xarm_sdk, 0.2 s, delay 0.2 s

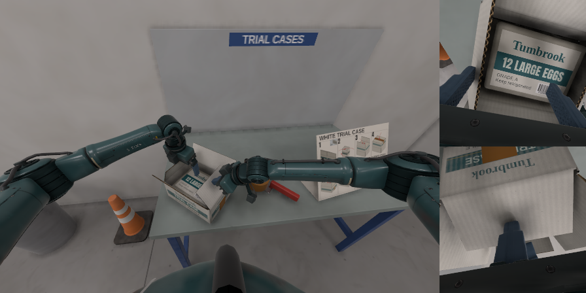R 478 35 151, 35 61 -71, -87 48 -1, 0. L 531 161 171, 14 -7 -99, -49 -87 -1, 104. Base. Camera 116 4 608, 79 3 -62, 4 -100 0
right.set_servo_cartesian([478.2, 35.2, 151.0, -179.3, 44.6, -118.5])
right.set_gripper_position(0)
left.set_servo_cartesian([530.7, 161.0, 170.6, -179.4, -8.9, -29.2])
left.set_gripper_position(805)
base.move(0.0, 0.0, 0.0)

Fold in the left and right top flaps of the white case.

right.set_servo_cartesian([478.7, 36.5, 121.7, -179.2, 44.4, -118.5])
right.set_gripper_position(1)
left.set_servo_cartesian([506.5, 133.1, 140.0, -179.7, -8.9, -29.1])
left.set_gripper_position(803)
